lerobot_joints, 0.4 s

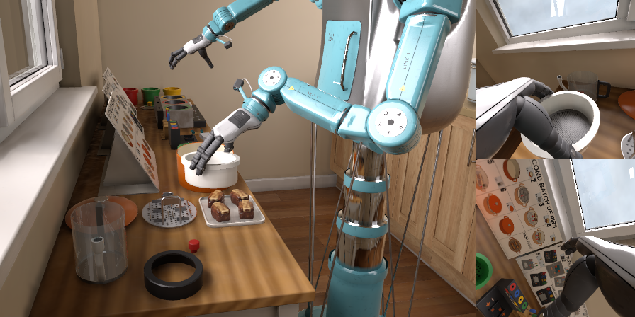R joints 6 103 -33 97 51 -26 25, 412 -640 1078, 4 -49 -87, 100 8 0, 96, tips 15 -29 113, 21 122 114, 4 123 115. L joints 19 20 -46 111 -13 -86 103, 465 121 954, 33 -32 -89, -69 -72 0, 96, tips 15 16 121, 21 -110 121, 4 -105 125. Torso joints 437. Base. Camera 630 1091 1269, -22 -93 -30, -97 22 2
{"right_j1.pos": 6.0, "right_j2.pos": 102.8, "right_j3.pos": -32.9, "right_j4.pos": 96.9, "right_j5.pos": 50.7, "right_j6.pos": -26.2, "right_j7.pos": 24.7, "right_grip.pos": 100, "right_thumb_x.pos": 15.0, "right_thumb_y.pos": -28.7, "right_thumb_z.pos": 113.3, "right_index_x.pos": 21.0, "right_index_y.pos": 122.5, "right_index_z.pos": 113.8, "right_middle_x.pos": 3.9, "right_middle_y.pos": 122.6, "right_middle_z.pos": 114.5, "left_j1.pos": 19.5, "left_j2.pos": 20.1, "left_j3.pos": -46.2, "left_j4.pos": 110.8, "left_j5.pos": -13.5, "left_j6.pos": -86.5, "left_j7.pos": 103.0, "left_grip.pos": 100, "left_thumb_x.pos": 15.3, "left_thumb_y.pos": 15.7, "left_thumb_z.pos": 120.9, "left_index_x.pos": 21.5, "left_index_y.pos": -110.2, "left_index_z.pos": 121.4, "left_middle_x.pos": 3.8, "left_middle_y.pos": -105.4, "left_middle_z.pos": 125.1, "t1.pos": 437.3, "forward.pos": 0.0, "left.pos": 0.0, "turn_left.pos": 0.0}

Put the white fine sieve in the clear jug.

{"right_j1.pos": 6.0, "right_j2.pos": 102.8, "right_j3.pos": -32.9, "right_j4.pos": 96.9, "right_j5.pos": 50.7, "right_j6.pos": -26.2, "right_j7.pos": 24.7, "right_grip.pos": 100, "right_thumb_x.pos": 15.1, "right_thumb_y.pos": -28.7, "right_thumb_z.pos": 113.2, "right_index_x.pos": 21.0, "right_index_y.pos": 122.6, "right_index_z.pos": 113.7, "right_middle_x.pos": 3.9, "right_middle_y.pos": 122.4, "right_middle_z.pos": 114.8, "left_j1.pos": 31.7, "left_j2.pos": 26.9, "left_j3.pos": -39.7, "left_j4.pos": 112.5, "left_j5.pos": 10.5, "left_j6.pos": -81.9, "left_j7.pos": 83.8, "left_grip.pos": 98, "left_thumb_x.pos": 13.6, "left_thumb_y.pos": -0.1, "left_thumb_z.pos": 123.9, "left_index_x.pos": 20.5, "left_index_y.pos": -96.1, "left_index_z.pos": 125.6, "left_middle_x.pos": 4.7, "left_middle_y.pos": -93.6, "left_middle_z.pos": 126.2, "t1.pos": 437.2, "forward.pos": 0.0, "left.pos": 0.2, "turn_left.pos": 0.0}
